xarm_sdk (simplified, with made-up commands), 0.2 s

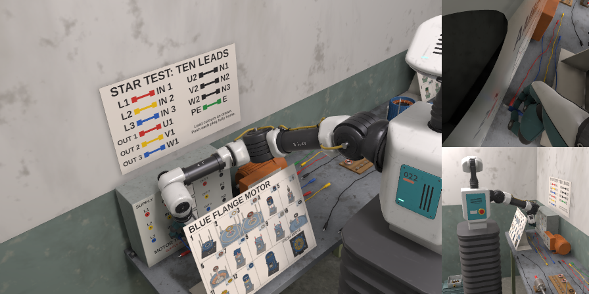R 321 -609 90, 41 -32 -85, -89 7 -45, 0, tips 18 35 106, 19 54 108, 7 45 63, -10 43 55, -22 42 50. Base. Camera 792 252 1004, -53 -67 -52, -74 66 -9
arm.set_servo_cartesian([320.9, -609.4, 89.7, -151.9, -14.9, -102.3])
arm.set_gripper_position(0)
arm.move_thumb(17.6, 34.7, 106.3)
arm.move_index(18.8, 54.0, 108.2)
arm.move_middle(6.9, 45.3, 62.7)
arm.move_ring(-10.2, 43.3, 55.3)
arm.move_little(-22.0, 41.8, 50.3)
base.move(0.0, 0.0, 0.0)

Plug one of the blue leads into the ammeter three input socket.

arm.set_servo_cartesian([319.1, -613.8, 91.1, -152.0, -14.9, -102.3])
arm.move_thumb(17.2, 42.8, 102.1)
arm.move_index(20.6, 44.9, 102.0)
arm.move_middle(6.9, 45.3, 62.8)
arm.move_ring(-10.8, 43.9, 55.5)
arm.move_little(-22.2, 41.5, 50.3)
base.move(0.1, 0.0, 0.0)
